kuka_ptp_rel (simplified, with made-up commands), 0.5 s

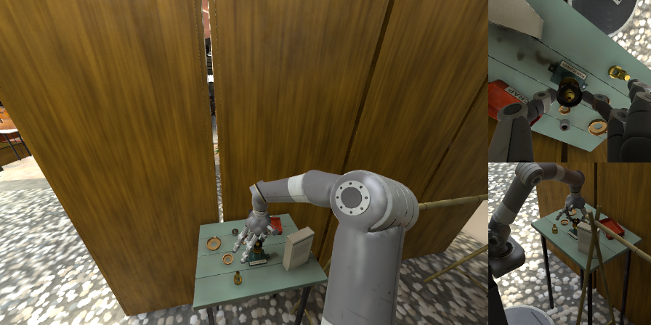R joints 43 28 52 110 -43 64 -117, 555 -1 115, -1 3 -100, -50 86 3, 43, tips 0 -35 176, 30 109 169, 0 32 178, -30 110 169. Torso joints 751. Base. Camera 31 143 775, 90 -14 -42, -15 -99 0

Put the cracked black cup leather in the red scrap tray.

PTP_REL {A1 -1.21, A2 0.50, A3 -1.17, A4 -7.85, A5 -1.24, A6 8.03, A7 -4.11}
GRIP(28.7)
SET_index({index_x 0.0, index_y -7.4, index_z 4.3})
SET_ring({ring_x 0.0, ring_y -6.3, ring_z 2.8})
